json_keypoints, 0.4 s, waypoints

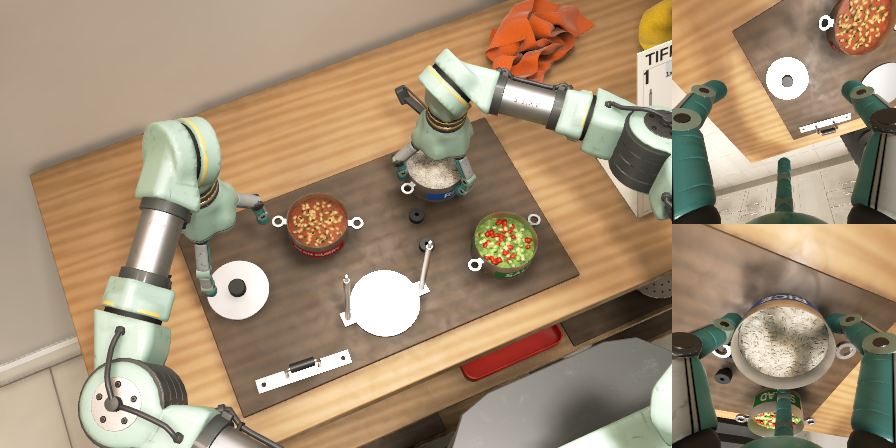R 610 -68 55, 0 0 -100, -19 -98 0, 94, tips 0 -56 147, 48 27 147, -47 27 146. L 561 314 197, 0 0 -100, 9 -100 0, 129, tips 0 73 147, 63 -36 147, -63 -36 147. Base. Camera 61 313 1205, 41 -15 -90, -39 -92 -3
{"right": {"points": [609.9, -68.3, 174.8, 621.1, -11.8, 55.1, 599.4, -124.0, 54.6], "thumb": [0.0, -56.2, 146.7], "index": [47.7, 27.4, 146.6], "middle": [-47.1, 27.0, 146.4]}, "left": {"points": [560.5, 313.9, 317.1, 567.8, 239.6, 197.2, 553.9, 388.1, 197.1], "thumb": [0.0, 72.9, 146.8], "index": [62.8, -36.0, 147.1], "middle": [-62.8, -36.1, 147.1]}, "base": [0.0, 0.0, 0.000]}

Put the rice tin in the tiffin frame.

{"right": {"points": [569.6, -27.8, 314.8, 584.8, 20.0, 195.0, 555.4, -75.1, 194.7], "thumb": [0.0, -47.1, 146.5], "index": [34.8, 20.4, 145.8], "middle": [-33.3, 19.0, 145.5]}, "left": {"points": [559.8, 314.0, 317.6, 567.3, 239.7, 197.7, 553.4, 388.1, 197.5], "thumb": [0.0, 72.5, 146.7], "index": [63.1, -36.2, 147.0], "middle": [-63.1, -36.2, 147.0]}, "base": [0.0, -0.1, 0.000]}
